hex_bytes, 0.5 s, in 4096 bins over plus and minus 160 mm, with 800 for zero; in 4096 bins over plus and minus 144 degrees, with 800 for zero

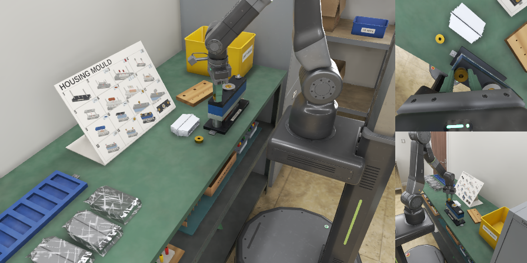R 57 618 1068, 0 100 0, -20 0 98, 31. Base. Camera 761, -1 59 81, 100 2 0

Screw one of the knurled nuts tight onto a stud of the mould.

80080080080180282B9EB800800800
